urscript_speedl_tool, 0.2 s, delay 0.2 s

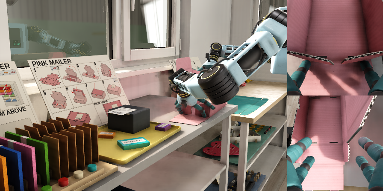R 318 229 1549, -35 70 -62, -87 1 50, 74, tips 19 -45 131, 19 45 132, -19 45 132, -19 -45 132. L 217 315 1297, 36 70 62, 87 0 -50, 112, tips 18 87 119, 19 -84 121, -19 -52 132, -19 54 132. Base. Camera 344, 0 19 98, 100 0 0

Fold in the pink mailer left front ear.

speedl(in_tool([-0.003, -0.004, -0.002, 0.00, 0.00, 0.00]), a=5) # right
rq_move(86) # right
set_thumb([0.000, 0.000, 0.000]) # right
set_index([0.000, 0.000, 0.000]) # right
set_middle([0.000, 0.000, 0.000]) # right
set_ring([0.000, 0.000, 0.000]) # right
speedl(in_tool([0.000, 0.000, 0.000, 0.00, 0.00, 0.00]), a=5) # left
rq_move(0) # left
set_thumb([0.000, 0.000, 0.000]) # left
set_index([0.000, 0.000, 0.000]) # left
set_middle([0.000, 0.000, 0.000]) # left
set_ring([0.000, 0.000, 0.000]) # left
set_base([0.000, 0.000, 0.00])
